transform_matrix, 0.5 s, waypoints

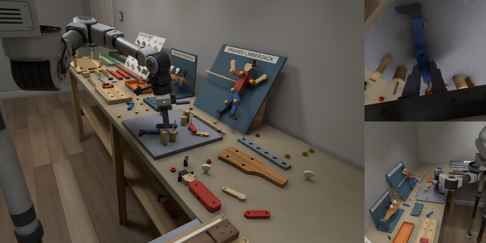R 599 -83 59, 13 -7 -99, 52 85 0, 18. Base. Camera 122 -712 440, 60 68 -43, 77 -64 5
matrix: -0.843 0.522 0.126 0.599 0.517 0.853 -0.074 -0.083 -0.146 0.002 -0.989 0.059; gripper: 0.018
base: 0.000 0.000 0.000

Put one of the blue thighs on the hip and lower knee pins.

matrix: -0.843 0.523 0.128 0.598 0.517 0.853 -0.077 -0.083 -0.149 0.001 -0.989 0.042; gripper: 0.029
